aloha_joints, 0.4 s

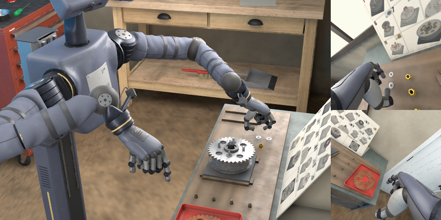R joints 116 81 -96 127 78 -77 48, 459 -323 1102, 0 0 -100, 100 0 0, 56, tips 15 -1 125, 15 95 126, 6 44 74, -10 40 65, -22 39 59. L joints 66 54 -75 104 39 -82 82, 582 298 904, 0 0 -100, -86 -51 0, 18, tips 17 -24 107, 18 -70 108, 6 -43 74, -10 -40 66, -22 -39 59. Torso joints 693. Base. Camera 939 -1207 1826, -38 79 -48, 91 42 -4
[1.154, 0.936, -1.317, 1.816, 0.676, -1.434, 1.437, 0.18, 0.017, -0.024, 0.107, 0.018, -0.070, 0.108, 0.006, -0.043, 0.074, -0.010, -0.040, 0.066, -0.022, -0.039, 0.059, 2.022, 1.408, -1.680, 2.213, 1.357, -1.347, 0.832, 0.58, 0.015, -0.001, 0.125, 0.015, 0.095, 0.126, 0.006, 0.044, 0.074, -0.010, 0.040, 0.065, -0.022, 0.039, 0.059, 0.693, 0.000, 0.000, 0.000]

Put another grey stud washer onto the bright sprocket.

[1.118, 0.923, -1.327, 1.791, 0.640, -1.412, 1.463, 0.19, 0.017, -0.024, 0.107, 0.018, -0.070, 0.108, 0.006, -0.043, 0.074, -0.010, -0.040, 0.066, -0.021, -0.040, 0.059, 2.022, 1.408, -1.680, 2.213, 1.357, -1.348, 0.832, 0.59, 0.015, -0.001, 0.125, 0.015, 0.096, 0.126, 0.006, 0.044, 0.073, -0.010, 0.040, 0.066, -0.021, 0.038, 0.059, 0.693, 0.000, 0.000, 0.000]
